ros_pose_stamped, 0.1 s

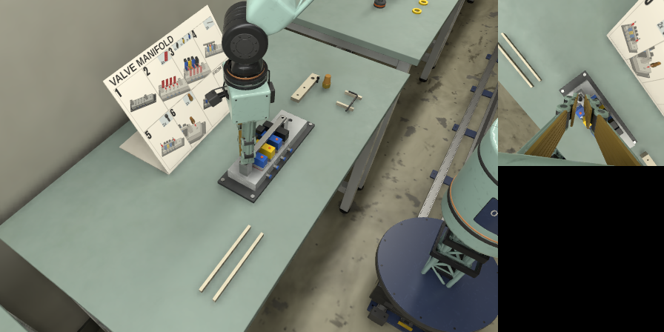R 445 -640 997, 0 0 -100, -70 -71 0, 17. Camera 969 -279 1733, -52 -35 -78, -56 83 0
pose: {position: {x: 0.4447, y: -0.6396, z: 0.9968}, orientation: {x: 0.925, y: -0.379, z: -0.001, w: 0.001}}
gripper: {position: 0.0168}

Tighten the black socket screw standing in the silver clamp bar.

pose: {position: {x: 0.4455, y: -0.6403, z: 0.9978}, orientation: {x: 0.938, y: -0.347, z: -0.001, w: 0.001}}
gripper: {position: 0.0229}
